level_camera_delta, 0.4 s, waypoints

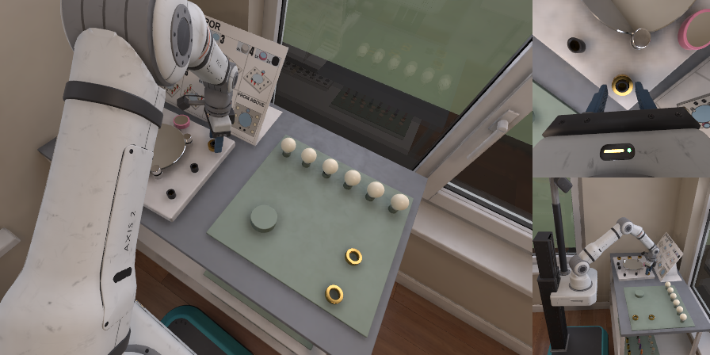R -98 618 542, -11 99 -4, -34 0 94, 50. Base. Camera 671, 7 82 56, 100 -8 0

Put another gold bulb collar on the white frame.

R613478402502501497506
